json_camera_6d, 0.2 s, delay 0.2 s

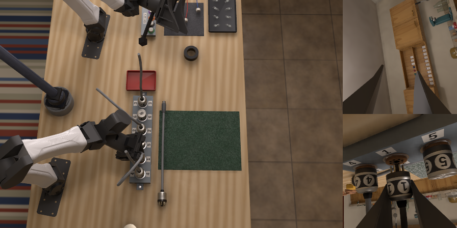R -108 142 1575, 73 43 53, 28 -90 34, 30. L 29 -268 1498, 73 46 -50, 58 -4 81, 45. Camera 2390, 0 -35 -94
{"right": {"position": [-0.108, 0.142, 1.575], "rotation": [-0.621, 0.106, 0.777, 0.277, -0.897, 0.344], "gripper": 0.030}, "left": {"position": [0.029, -0.268, 1.498], "rotation": [-0.354, 0.888, 0.293, 0.580, -0.038, 0.814], "gripper": 0.045}}

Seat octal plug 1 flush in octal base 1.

{"right": {"position": [-0.108, 0.142, 1.576], "rotation": [-0.621, 0.106, 0.777, 0.277, -0.897, 0.344], "gripper": 0.020}, "left": {"position": [0.029, -0.267, 1.498], "rotation": [-0.354, 0.888, 0.293, 0.580, -0.038, 0.814], "gripper": 0.045}}
